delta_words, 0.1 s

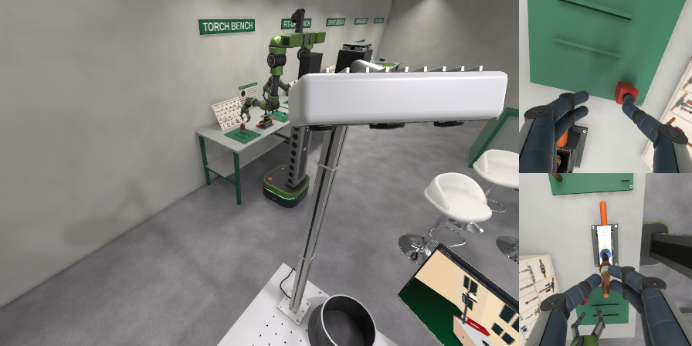R 86 773 2442, 0 100 0, 79 0 -61, 9, tips 0 -14 146, 12 12 147, -12 12 147. L -148 953 2285, 1 100 0, -85 1 52, 47, tips 0 32 146, 12 -32 146, -12 -31 146. Base. Camera 1866, 1 59 81, 100 -1 0

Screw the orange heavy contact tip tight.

R right 2 near 3 cw 30 close 9t500505500i500494500m500494500 L right 0 close 1t500500499i500500500m500500500 B500500500
